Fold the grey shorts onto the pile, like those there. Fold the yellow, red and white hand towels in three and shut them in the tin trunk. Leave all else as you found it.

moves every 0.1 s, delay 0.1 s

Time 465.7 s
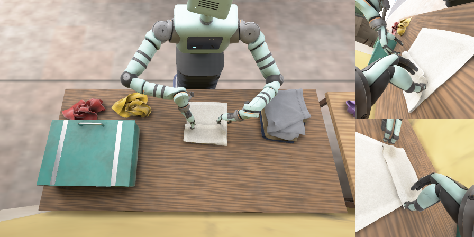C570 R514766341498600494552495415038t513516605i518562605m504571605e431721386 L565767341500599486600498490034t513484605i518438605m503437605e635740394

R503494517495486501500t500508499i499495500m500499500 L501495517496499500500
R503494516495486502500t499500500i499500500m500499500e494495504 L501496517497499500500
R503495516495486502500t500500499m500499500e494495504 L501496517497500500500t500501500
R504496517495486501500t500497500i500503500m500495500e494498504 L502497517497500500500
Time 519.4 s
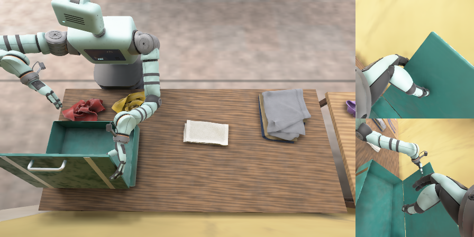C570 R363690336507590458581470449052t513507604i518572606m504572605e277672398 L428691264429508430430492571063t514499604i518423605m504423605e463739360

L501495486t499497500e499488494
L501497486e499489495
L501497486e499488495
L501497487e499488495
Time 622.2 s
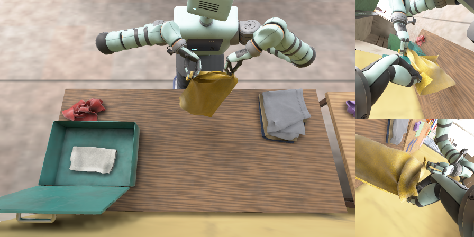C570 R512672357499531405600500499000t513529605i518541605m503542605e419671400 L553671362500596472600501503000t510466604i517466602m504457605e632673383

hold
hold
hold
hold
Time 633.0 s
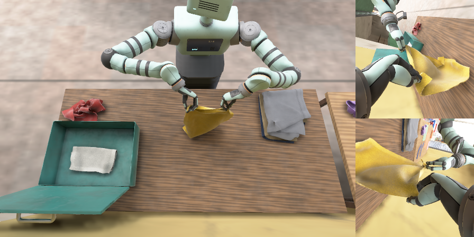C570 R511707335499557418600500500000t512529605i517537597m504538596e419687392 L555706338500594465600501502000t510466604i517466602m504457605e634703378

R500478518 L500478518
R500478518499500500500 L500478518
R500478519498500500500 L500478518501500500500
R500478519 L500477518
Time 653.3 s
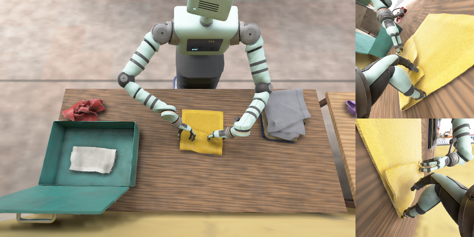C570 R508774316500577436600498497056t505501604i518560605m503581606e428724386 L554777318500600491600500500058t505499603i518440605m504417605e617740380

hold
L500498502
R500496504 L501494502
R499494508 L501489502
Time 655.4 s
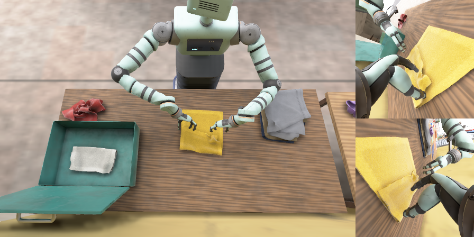C570 R508761329499587451600498494057t507501604i518560605m503583605e423712387 L556762326500598480600499498058t506499604i518438606m504418605e627736383

R500499503503512496500t506511500m500488500 L496499497501497501500t506498501
R501499503504514495500t502513500m500488500 L495499496502496501500
R501499503504515495500t501513500m500488500 L494499496502496501500
R501499503504516495500t500506500m500488500 L494499496502496500500
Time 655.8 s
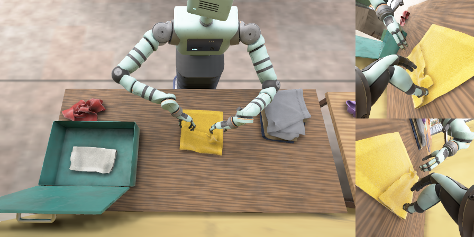C570 R508762330496590456596492474037t513514604i518559605m503569605e423715388 L553762324500598482600500504059t512497605i518425605m504424605e625736381

R501499503504516494500t500503500m500493500 L495499496502496500500
R501500504504516494500t500503500m500495500 L495499496501497501500
R500500503504516495500i500497500m500500499 L495500497501497501500
R500500503504516495500t501513497i500490498m500496499 L495501497502496500500
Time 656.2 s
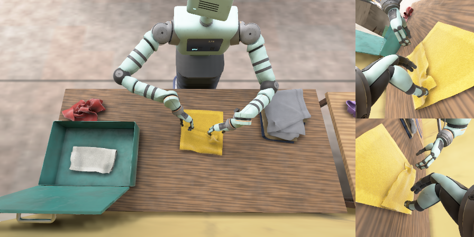C570 R508762331494593464586486450028t513519604i518558605m503561605e424720388 L551763322500599485600501509059t512497605i518425605m504424605e622735380

R501501503504515495500t500499500i500499500m500500501 L495501497502496500500
R501501503504515494500t500509499i500496499m500496500 L495501497502496501500
R500501503504516494500t499495502i500506501m500500501 L496501497502496501500
R500502503504516495500 L496501497501496501500
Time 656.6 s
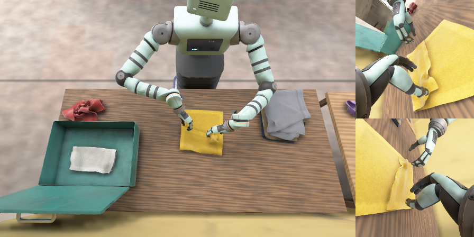C570 R508763332494596471570483431018t513525604i518554605m504558605e425724388 L549764320501599489599501515059t512497605i518425605m504424605e620735379

R500502503504516495500t500495501e506507497 L496501497501496501500
R501502503504515495500 L496502498502496500500
R500502503504515495500 L496502498502497500500
R500502503504516495500 L496502498502497501500
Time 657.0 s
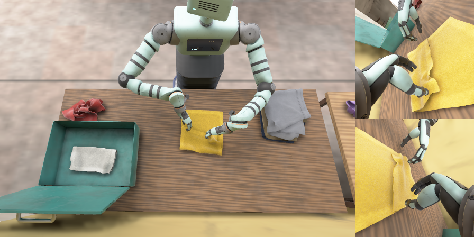C570 R508765333496598479550483415026t513520605i518559605m503559606e428728387 L547765318501600492598501521059t512497605i518425605m504424605e617736378

R500503503505516495500 L496502498502496501500
R500504503505515495500 L497503498502496500500
R500505503504515496500 L496504498502496500500
R500506503503515497500 L496506498502496501500
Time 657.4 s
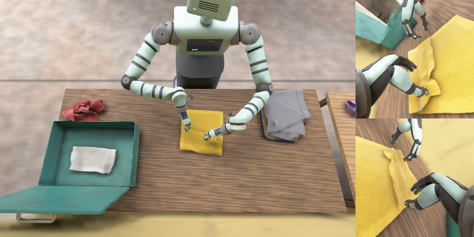C570 R508768334499599486527487405026t513520605i518559605m503559606e431732387 L545767317500600495596501527059t512497605i518425605m504424605e615736377

R501510503503514497500 L497510498502497500500
R501514503503513498500 L497514498503497500500
R500514503502510499500 L497514499502497500500
R500512502502507500500 L499513500501498500500
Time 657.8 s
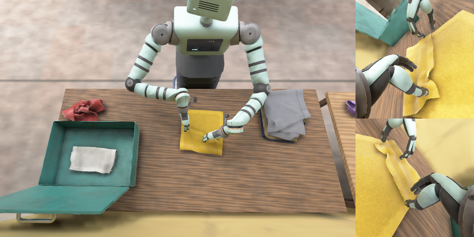C570 R508774335500600490508490401026t513520605i518559605m503559606e435737387 L544773316500600499595500531059t512497605i518425605m504424605e612738377

R500510501501504500500 L500510501501499500500
R500507501 L500506502
hold
L500499501
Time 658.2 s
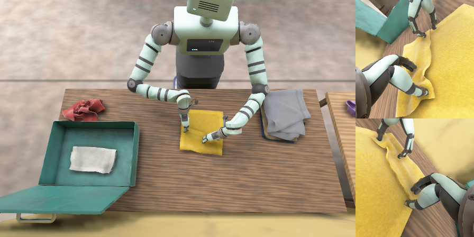C570 R508777335500600492505492400026t513520605i518559605m503559606e436739387 L544777316500600500595500532059t512497605i518425605m504424605e612740378

hold
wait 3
R501500501 L500499501
R501501501 L500500501
R500501501 L500500501
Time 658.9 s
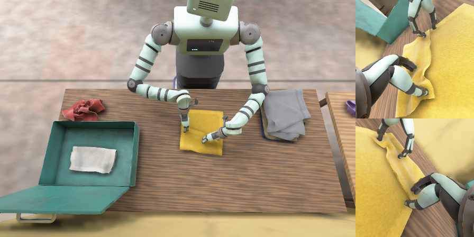C570 R508778335500600491505491400026t513520605i518559605m503559606e436740387 L543777316500600500595500532059t512497605i518425605m504424605e611740378

R500501501 L500500501
R500501501 L500500501
R500501501 L500501501
hold
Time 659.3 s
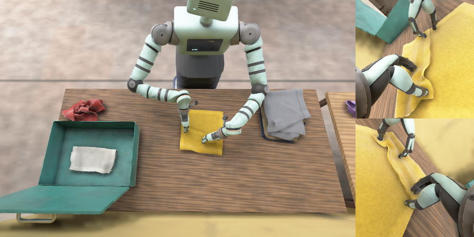C570 R508779335500600491505491400026t513520605i518559605m503559606e436740388 L543778316500600500595500532059t512497605i518425605m504425605e611740378

hold
hold
Rt500494500i500505500m500505500 L501499501t501506500i500493500m499494501
R500500500t500487499i500512500m500512499 L502499502t501513499i500485499m499486501
R500500499t500480499i500520499m500520499 L502499502t501517497i500484498m499481500
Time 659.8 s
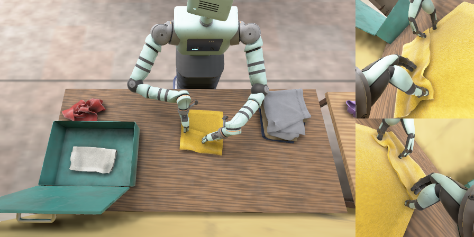C570 R508779335500600491505491400033t513517604i518562605m503562605e436740388 L544778316500600500595500532070t513502605i518419606m503420606e612740378

R501499498t500480499i500520499m500520499 L502499502t501515495i500486495m500483498
R501499498t500482498i500515498m500515498 L503500502i500496498m500488497
R500499498t500487498i500504499m500507499 Lt499500500i500501500
R500499498t500497500i500496501m500500501 L502499502t499496502i500503502m500498499
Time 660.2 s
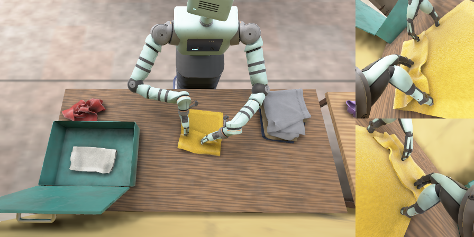C570 R508779334500600492505492400071t513498603i518582604m503582603e437740387 L545779316500600500595500532081t513516601i518408602m503403604e613741379

R500499498t500516502i500487502m500492502 L502498502m500501500
R500499499t501532499i500480501m500487501 L503499502i500502501m500503501
R500499498t502542494i499475498m500485499 L503499502m500504501
R500500498t502531493m500488498 L503499501m500506501
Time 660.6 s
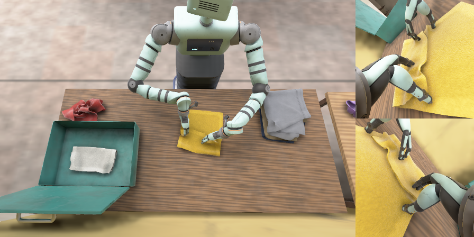C570 R508779333500600492505492400032t513522603i517563605m503571605e437740387 L546779317500600500595500532081t513511603i518410604m503404604e614741379

R500499498i500486497m500487499 L503499501m500506501
R500499498t500502500i500494499m500490500 L502499502m500506501
Rt499496503i500497500 L502499502499500500500i500501500m501506501
R501499499t499495503i500499501 L502499502m501505501
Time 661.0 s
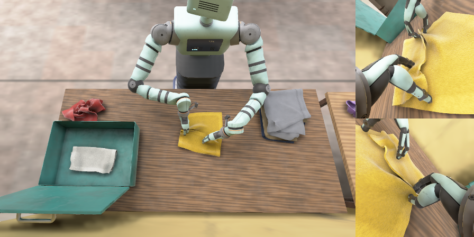C570 R508779332500600491505491400010t515534601i517554604m503559604e437739387 L547779317500600499595500532081t513511603i518411604m503409605e614741380

Rt499495502m500498500 L502500502500500500500m500505501
R500499500t499496501
Rt499497501i501501500m500499501 Lm500503501
Rt499497501
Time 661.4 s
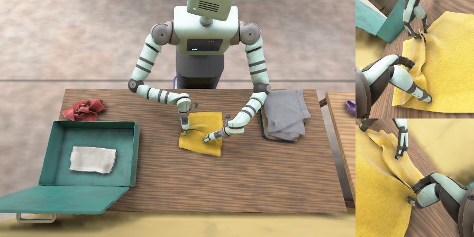C570 R508779331500600491505491400014t514528603i517553605m503557604e437739387 L547779317499600499595501532081t513511603i518411604m504411605e615741380

Ri500502500
Rt499498501 Li499501500m500503501
Li499502500
Rt500498501 Li499503500
Li500504501
R500496501500501501500e501495497 L501495501i500505501
R500490501e501493495 L501490501i500506502
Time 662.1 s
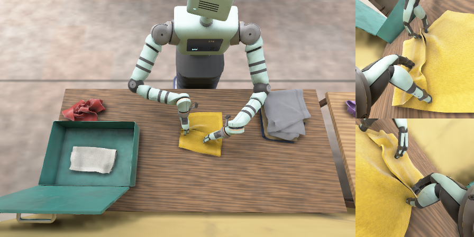C570 R508779331500600491505491400017t513526604i517554605m504557605e438739386 L547779317499600499595501532081t513511603i517414604m504411605e615741380

R500485501499498500500 L500486501i500503502m499502501
R500482501499495501500t500498500i500501501m500499500 L499483502499502499500i500496500m500499500
R500482503498491502500t500492500i500507501m500505500 L500481503497503499500i501494499m500498499
R500484506496487502500t500487500i500512500m500511500 L503483506495504499500i500495498m500498499
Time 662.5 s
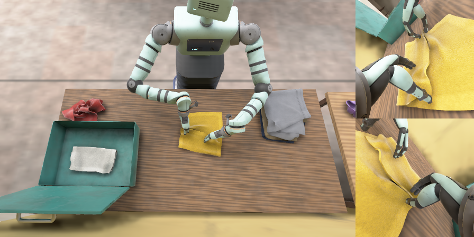C570 R508773331499600490510490401019t513524605i517556605m504557605e436735385 L547773317500600498595500530081t513511603i517415606m503412606e617738379

R501485508496485502500t500483500i500516500m500516500 L504485509494505500500i500497499
R501486509496485502500t500485500i500514500m500514500 L505486511494506500500m500499500e508502505
R501487511496485503500 L506487513495506500500
R500488514496485503500 L507488515495505499500
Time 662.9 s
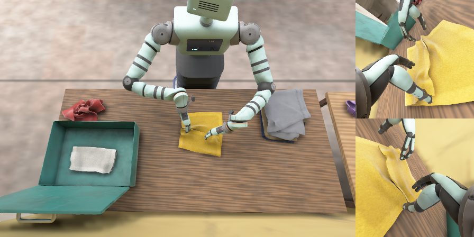C570 R509767334498599483532485406053t513507605i517572606m503573605e430731387 L549767321500599489597502523081t513511603i517412605m503411605e621738381

R501490515496486502500 L508490516495505499500
R501492515497487502500 L508491516495505500500
R500494513497489502500 L507494515496504500500
R500496511498491501500 L506496512497503499500
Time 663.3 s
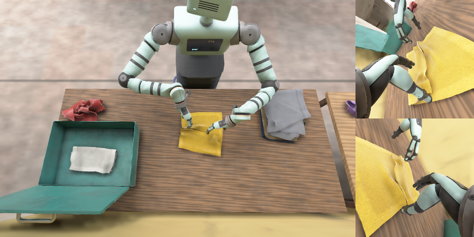C570 R509763340498597478551481416058t513504605i517574605m503575605e425728390 L553763327500598481599503515081t513511603i517411604m503410605e628738385

R500497507499495500500 L504498507
R500498503
R500499501 L500498501
hold
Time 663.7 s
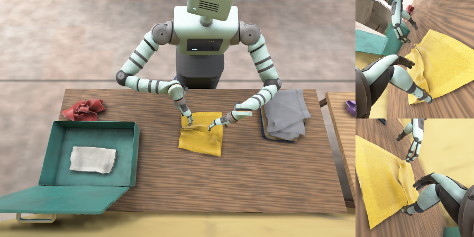C570 R509763342500597476556480420058t513504605i517574605m503575605e424727391 L554763329500598480599502513081t513511603i517411604m503410605e630738386

Rm500499500 Lt500495502i500501501m500501500
R500498503500497501500t500506500i500494500m500493500 L500498504t500489501i500507501m500507500
R501499505501492502500t500511500i500489500m500489500 L501499508500501500500t500489501i500511501m500512500
R501499506502488502500t500501500i501500500m500499500 L502499511501503500500t500489500i500513500m500512500
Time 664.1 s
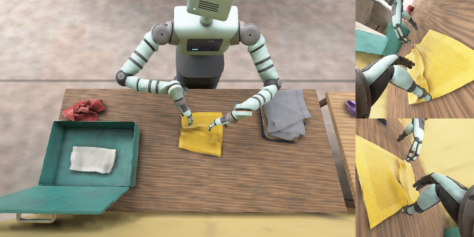C570 R509763343499597476559481422053t513506605i517572606m503571605e423726391 L554763330500598480599502513078t513506604i517416605m503414605e630738386

R501498507502486502500t500511499i500494499m500497499 L502499513501503500500t500492500i500511500m500512500
R501498508501484503500t500501500i500496500m500497500 L502499515501503500500t500494499i500511500m500512500
R501499508501484503500t500504500i500495500 L502499515501503500500t500491499i500511500m500512500
R500499508502484503500t500503500i500498500m500499500 L502499514502503499500t500491500i500504500m500505500
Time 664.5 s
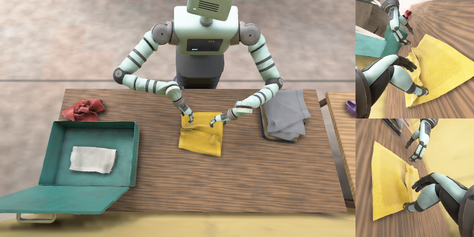C570 R509763346500598478576486437039t513514605i518565605m503566605e420721392 L555763336500598481600502508052t513495605i517431606m504430605e633739388

R501500508502483503500t501517497i500490498m500496499 L502500514502503499500t500491500i500504500m500505500
R501500507502483503500t500501500i500499500m500498500 L502500514501503500500t500496499i500505499m500503499
R501500508502484503500 L501500515501503500500t500501500i500501500m500501500
R500500508502484503500 L501500514502503499500t500500499i500501500m500501500
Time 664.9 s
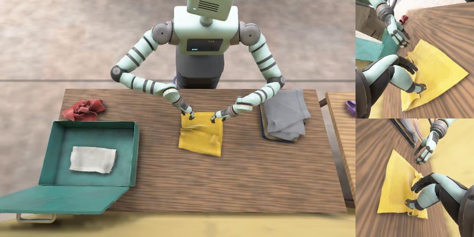C570 R510763349501598481590491458028t513521604i518560605m504563605e419716391 L556763342499599483600501504037t513486604i517437605m504436605e636738390

R500500507502484503500 L501501514502504499500t501488498i500507499m500504499
R500501508502483503500t500499500 L501501513501504500500t500498500i501500500m500501500
R501501507502483504500 L500501513501503500500i500499500e501505504
R501503507502485503500 L500503514501502500500
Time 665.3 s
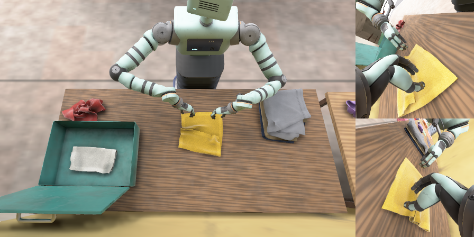C570 R510764352501599484598496481035t513516605i518563605m504563605e420713390 L556764347499599485600500499030t513481604i518440605m504438605e637739392

R500506507501487503500 L500506514501502500500
R500511507501488502500 L500511513i500499500
R500517507501490501500 L500517512
R500518506500493501500 L500518509
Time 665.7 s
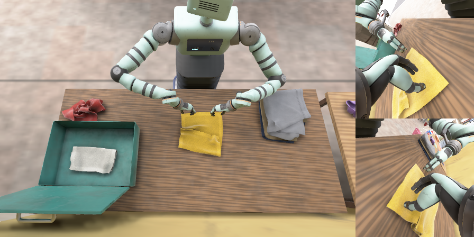C570 R510769354500599486600500501035t513516605i518563605m504563605e422716389 L556769353499599486600500497035t513484604i517437605m504437605e638742396

R500515504500495501500 L500514507
R500508503500497501500 L500508505
R500502502
hold
